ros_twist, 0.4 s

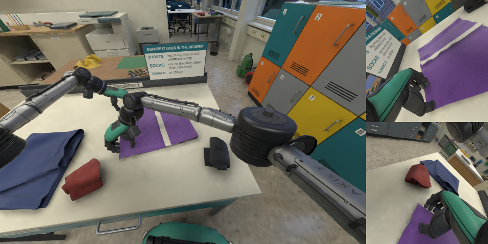R 405 272 815, 0 0 -100, -38 93 0, 40, tips 15 19 124, 21 74 125, 4 75 125, -13 75 121, -28 77 109. L 627 360 816, 0 -1 -100, -51 86 -1, 39, tips 15 -20 124, 21 -74 125, 4 -74 125, -12 -75 122, -28 -77 109. Base. Head 6 36. Camera 172 9 1232, 68 8 -73, 10 -100 -2

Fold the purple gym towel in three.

right_twist: {linear: {x: -0.001, y: 0.002, z: -0.028}, angular: {x: -0.02, y: 0.00, z: 0.00}}
right_gripper: {position: 0.041}
right_thumb: {thumb_x: 0.000, thumb_y: 0.000, thumb_z: 0.000}
right_index: {index_x: 0.000, index_y: 0.000, index_z: 0.000}
right_middle: {middle_x: 0.000, middle_y: 0.000, middle_z: 0.000}
right_ring: {ring_x: 0.000, ring_y: 0.000, ring_z: 0.000}
right_little: {little_x: 0.000, little_y: 0.000, little_z: 0.000}
left_twist: {linear: {x: 0.000, y: 0.000, z: -0.029}, angular: {x: 0.00, y: 0.00, z: 0.00}}
left_gripper: {position: 0.040}
left_thumb: {thumb_x: 0.000, thumb_y: 0.000, thumb_z: 0.000}
left_index: {index_x: 0.000, index_y: 0.000, index_z: 0.000}
left_middle: {middle_x: 0.000, middle_y: 0.000, middle_z: 0.000}
left_ring: {ring_x: 0.000, ring_y: 0.000, ring_z: 0.000}
left_little: {little_x: 0.000, little_y: 0.000, little_z: 0.000}
cmd_vel: {linear: {x: 0.000, y: 0.000}, angular: {z: 0.000}}
head: {pan: 0.00, tilt: 0.00}
